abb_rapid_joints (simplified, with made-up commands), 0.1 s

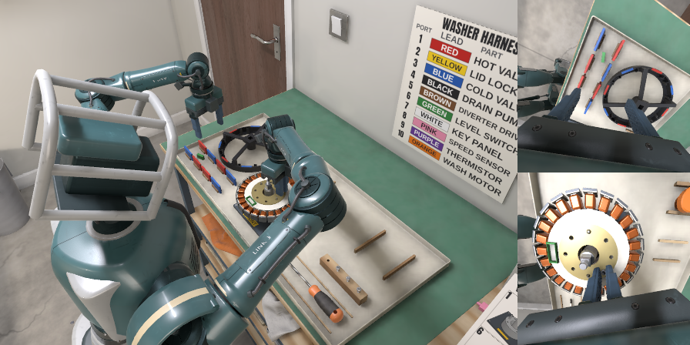R joints 109 -4 -106 72 -66 79 144, 454 92 99, 0 1 -100, 95 30 0, 10. L joints 133 75 -122 103 -77 98 130, 403 410 154, -1 -1 -100, 97 25 -1, 80. Torso joints 335. Base. Camera 19 -561 878, 36 65 -67, 83 -55 -7
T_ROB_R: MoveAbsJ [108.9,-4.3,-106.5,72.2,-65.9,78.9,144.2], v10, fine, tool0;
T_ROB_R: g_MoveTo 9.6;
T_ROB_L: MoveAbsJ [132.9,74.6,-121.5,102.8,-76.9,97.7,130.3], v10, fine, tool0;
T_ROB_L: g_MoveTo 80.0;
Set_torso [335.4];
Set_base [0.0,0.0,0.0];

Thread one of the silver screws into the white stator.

T_ROB_R: MoveAbsJ [110.2,-4.9,-108.3,71.9,-64.0,78.1,161.0], v80, fine, tool0;
T_ROB_R: g_MoveTo 0.2;
Set_base [0.1,-0.1,0.0];
